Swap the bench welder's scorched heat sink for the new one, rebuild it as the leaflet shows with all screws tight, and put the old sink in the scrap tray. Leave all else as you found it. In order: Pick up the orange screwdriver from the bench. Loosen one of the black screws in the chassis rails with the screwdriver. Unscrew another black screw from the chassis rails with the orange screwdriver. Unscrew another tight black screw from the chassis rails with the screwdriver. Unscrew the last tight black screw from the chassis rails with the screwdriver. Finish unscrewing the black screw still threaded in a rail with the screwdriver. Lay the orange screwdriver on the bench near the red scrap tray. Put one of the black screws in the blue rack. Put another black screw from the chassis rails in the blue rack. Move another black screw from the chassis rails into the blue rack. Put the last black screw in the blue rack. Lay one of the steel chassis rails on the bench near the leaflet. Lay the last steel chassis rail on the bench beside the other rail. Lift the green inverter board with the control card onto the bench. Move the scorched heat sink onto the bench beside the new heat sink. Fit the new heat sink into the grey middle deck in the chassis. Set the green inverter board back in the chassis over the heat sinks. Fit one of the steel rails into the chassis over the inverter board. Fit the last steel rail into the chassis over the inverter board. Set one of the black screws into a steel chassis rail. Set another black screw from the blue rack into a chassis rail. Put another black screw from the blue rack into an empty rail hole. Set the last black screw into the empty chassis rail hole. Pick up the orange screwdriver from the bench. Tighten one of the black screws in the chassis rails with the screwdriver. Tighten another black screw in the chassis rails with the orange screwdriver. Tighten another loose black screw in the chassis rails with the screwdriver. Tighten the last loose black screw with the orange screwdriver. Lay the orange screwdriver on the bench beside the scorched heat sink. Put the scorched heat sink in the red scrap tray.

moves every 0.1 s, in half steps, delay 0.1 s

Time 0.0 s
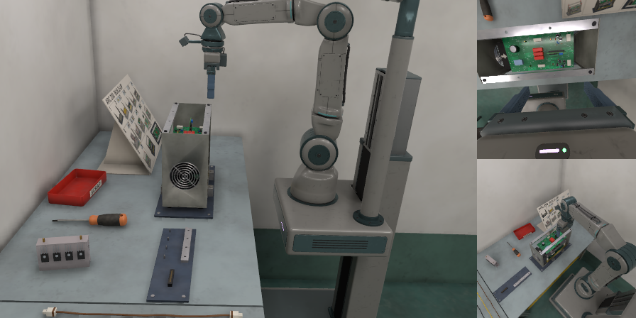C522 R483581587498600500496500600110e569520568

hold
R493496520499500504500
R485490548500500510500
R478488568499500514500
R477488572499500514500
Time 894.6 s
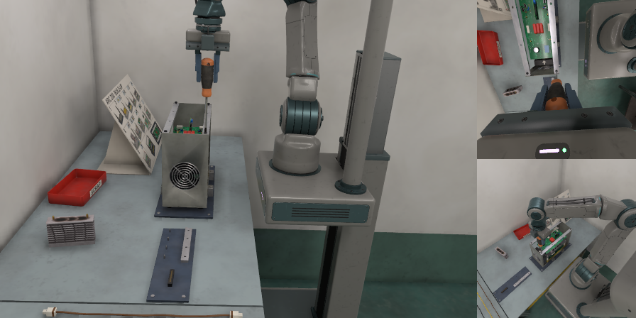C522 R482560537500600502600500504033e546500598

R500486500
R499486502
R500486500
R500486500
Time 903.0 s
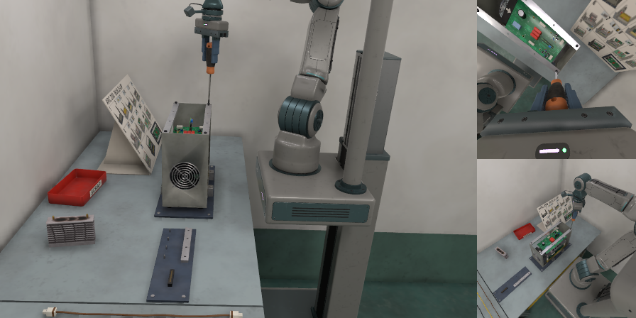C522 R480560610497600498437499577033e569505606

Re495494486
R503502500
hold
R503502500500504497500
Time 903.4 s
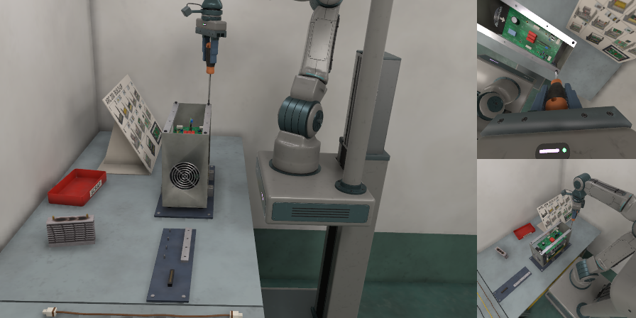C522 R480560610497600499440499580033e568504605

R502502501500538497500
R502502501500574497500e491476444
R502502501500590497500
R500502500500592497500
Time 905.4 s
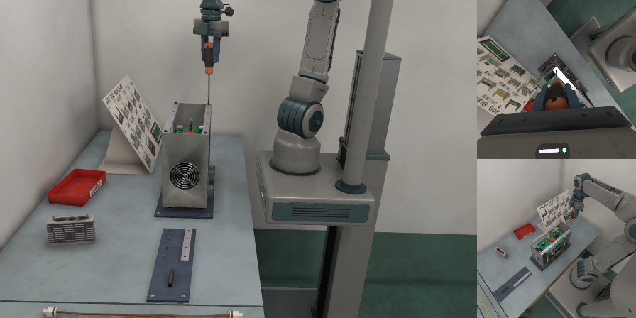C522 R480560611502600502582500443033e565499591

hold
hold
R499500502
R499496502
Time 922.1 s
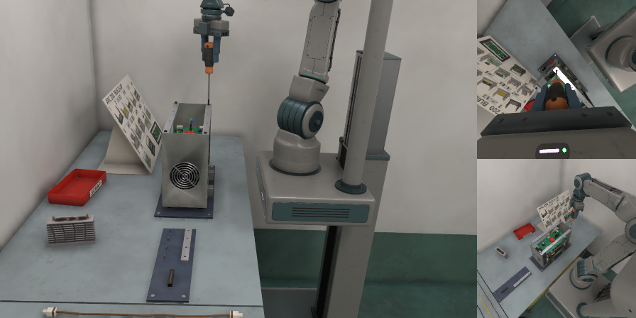C522 R480559611501600502582500443033e566499591

R503490492500492500500
R502494497500458500500
R500498500500422500500
R500500500500406500500
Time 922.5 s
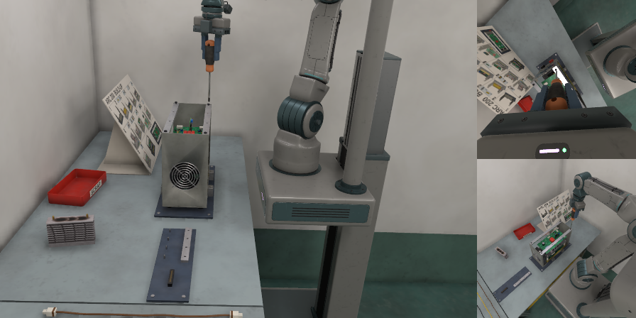C522 R480558610500600502596500470033e568501597

R501500498500402500500
R501500498500402500500
R502500501500402500500
R502498501501402498500
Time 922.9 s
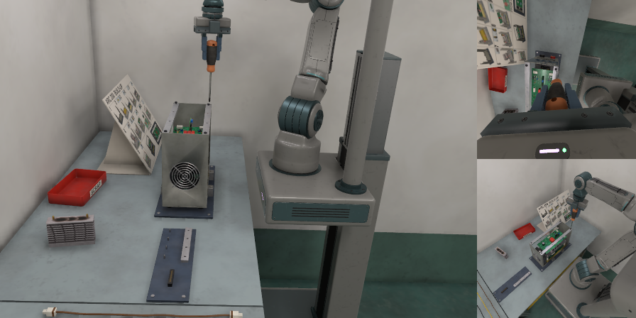C522 R481558610498600502586500551033e569509613

R501498498501402498500
R498498499498402499500
R499500502498402499500
R499500502500404500500e483538547
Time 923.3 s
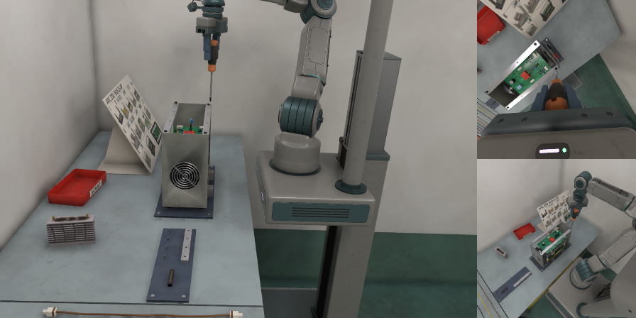C522 R481558610498600500528500596033e565519629

R500500500500404500500e493516517
R500498497500402500500e500500500
R500498497500402500500e502496497
R500500500500402500500e498504506
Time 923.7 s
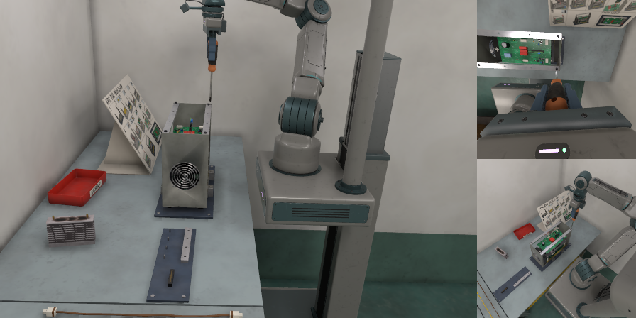C522 R481558610498600499457500590033e564521631

R500500500500402500500e498506506
R500500500500402500500e500500500
R501500498502402501500e502496497
R500500500502402501500e502496497
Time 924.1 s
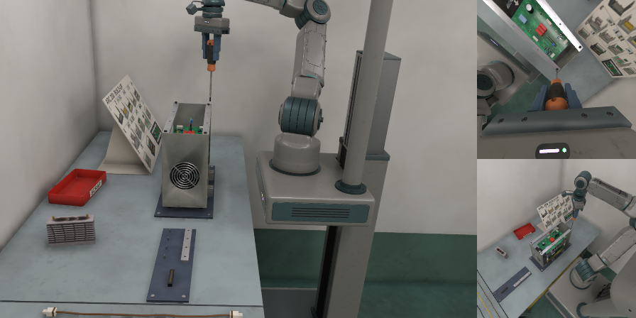C522 R481558610499600498411500546033e563521632

R500500503500402500500e499502502
R500498500500402500500e496506505
R500498500500400500500e499502502
R500498500500400500500e501496496
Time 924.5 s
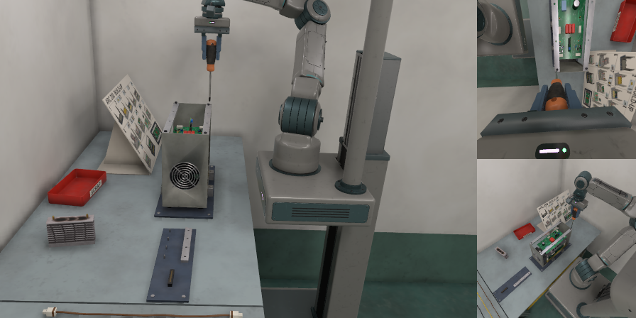C522 R481558611501600498404500473033e563522632

R500500500500402500500e501496496
R500500500500402500500e502496497
R500500500500408500500e503492492
R501498498500444500500e504494491
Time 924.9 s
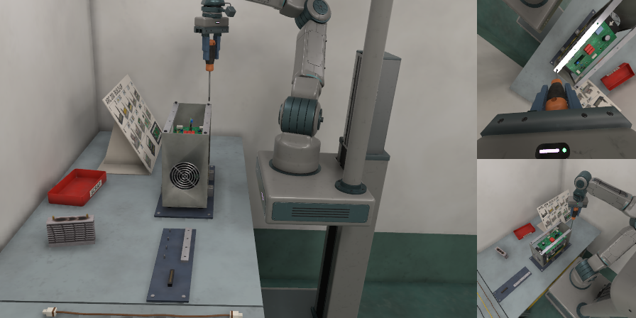C522 R480558611502600499446500416033e563520631

R501498498500480500500
hold
hold
R500500500
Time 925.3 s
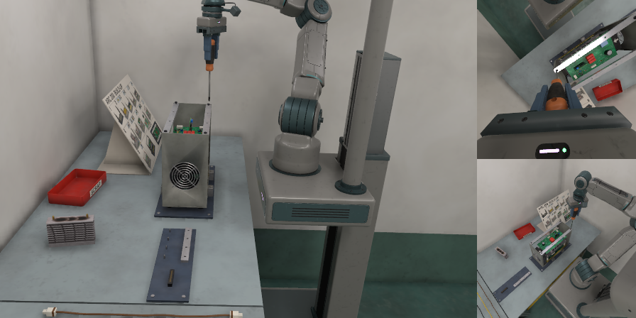C522 R480558610502600499454500411033e564520630

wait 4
R498504499
R497508500
R498508499
R501506498
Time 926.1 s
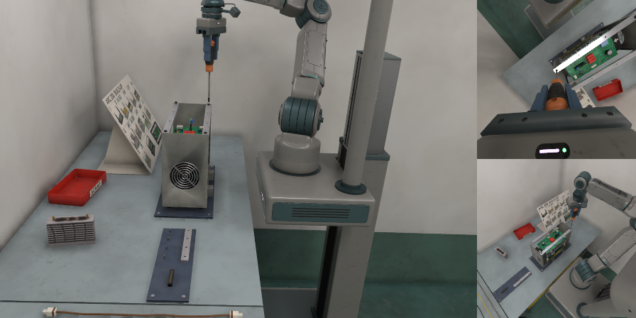C522 R480559610502600499453500411033e563521631

R501506498
R500508500500502500500
R497504500500514500500
R496500502500530500500
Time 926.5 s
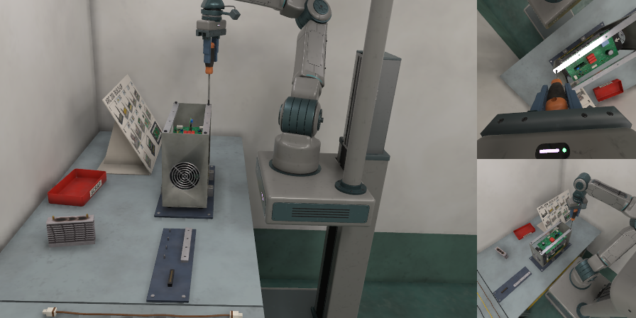C522 R480561610502600499452500412033e564520631

R497500500500536500500e508476471
R497500500502540501500
R500500500502564501500
R500500503502588501500e518456434
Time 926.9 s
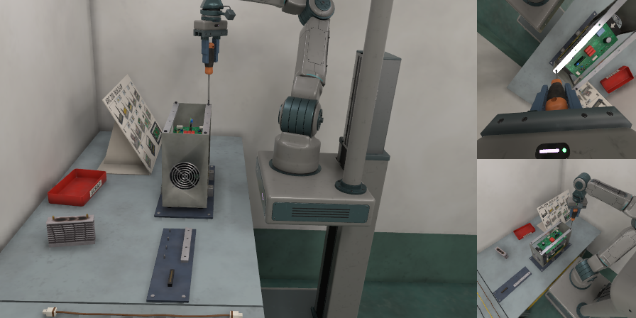C522 R480561610502600498428500431033e566515623

R500500500502598501500
R500500500503600500500e507454419
R497500500503600500500
R497500500504600498500e493462418
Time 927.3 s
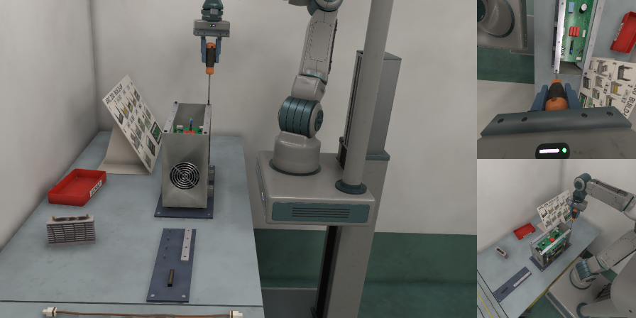C522 R480561610499600497400499507033e568505607

R499500502504598498500e489466420
R499500502503600500500
R500502503503600500500
R499502504501600498500e490490470
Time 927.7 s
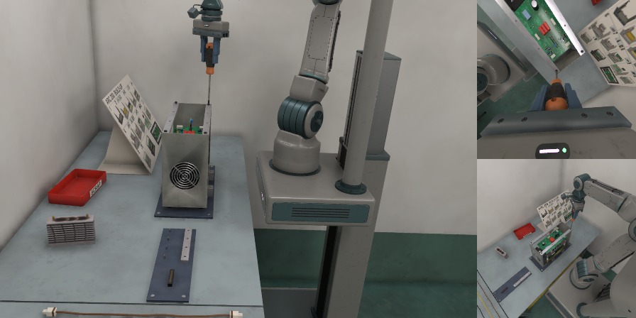C522 R480561610498600498426500567033e566500593

R499502504501600498500e494498491
R500500503501600498500e498500499
R500502503503600500500e500500500
R503502502503600500500e500500503
